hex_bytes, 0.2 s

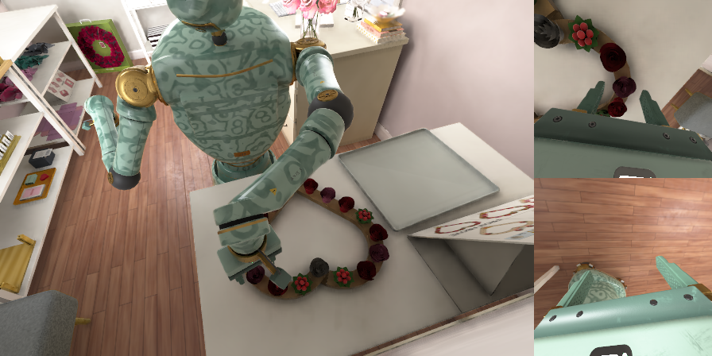R -657 700 808, -9 98 16, -50 -19 85, 110. L -59 544 194, 0 100 0, -87 0 -48, 63. Base. Camera 1398, -5 77 64, 100 6 0

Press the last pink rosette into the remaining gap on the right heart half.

8008008008008008000007C57925FD8008008006DD800800800
